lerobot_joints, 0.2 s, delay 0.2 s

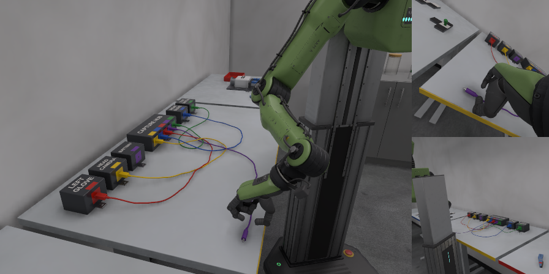R joints -6 35 88 -100 118, 310 -490 32, 1 -4 -100, -49 -87 3, 12, tips 18 28 107, 18 67 107, 7 44 74, -10 40 67. Torso joints 872. Base. Camera 840 -691 517, -90 16 -41, 18 98 -1
{"j1.pos": -6.0, "j2.pos": 34.6, "j3.pos": 88.2, "j4.pos": -100.4, "j5.pos": 118.2, "grip.pos": 13, "thumb_x.pos": 17.7, "thumb_y.pos": 27.7, "thumb_z.pos": 106.6, "index_x.pos": 17.6, "index_y.pos": 66.6, "index_z.pos": 107.3, "middle_x.pos": 6.6, "middle_y.pos": 43.6, "middle_z.pos": 73.9, "ring_x.pos": -10.1, "ring_y.pos": 40.3, "ring_z.pos": 66.5, "t1.pos": 871.8, "forward.pos": 0.0, "left.pos": 0.0, "turn_left.pos": 0.0}

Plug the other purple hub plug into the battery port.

{"j1.pos": -5.4, "j2.pos": 34.5, "j3.pos": 86.4, "j4.pos": -98.8, "j5.pos": 117.5, "grip.pos": 13, "thumb_x.pos": 17.9, "thumb_y.pos": 27.5, "thumb_z.pos": 106.3, "index_x.pos": 17.6, "index_y.pos": 66.7, "index_z.pos": 107.3, "middle_x.pos": 6.6, "middle_y.pos": 43.7, "middle_z.pos": 73.9, "ring_x.pos": -10.1, "ring_y.pos": 40.4, "ring_z.pos": 66.8, "t1.pos": 871.8, "forward.pos": 0.0, "left.pos": 0.0, "turn_left.pos": 0.0}
